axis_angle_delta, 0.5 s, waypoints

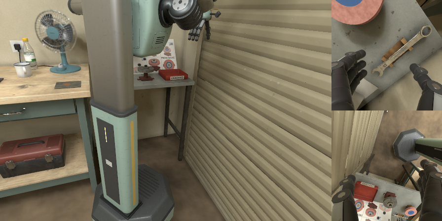R 384 -175 1216, -1 0 -100, -99 16 1, 126, tips 0 -75 145, 23 74 147, 0 74 147, -23 74 147. L 417 605 940, 0 1 -100, -7 100 1, 90, tips 0 58 146, 23 -50 147, 0 -50 147, -23 -49 147. Base. Camera -644 -625 1326, 75 47 -46, 56 -83 6

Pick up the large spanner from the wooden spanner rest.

right position: 0.0 0.0 0.0; rotation: 0.98 -0.21 -0.01 0.1; ring: 0.0 0.0 0.0
left position: -0.1 1.0 -0.7; rotation: 0.01 -0.03 1.00 51.7; gripper: 5.4; thumb: 0.0 -1.6 -0.1; index: 0.0 2.1 0.0; middle: 0.0 2.2 0.0; ring: 0.0 2.2 0.0
base: 0.0 0.0 0.0
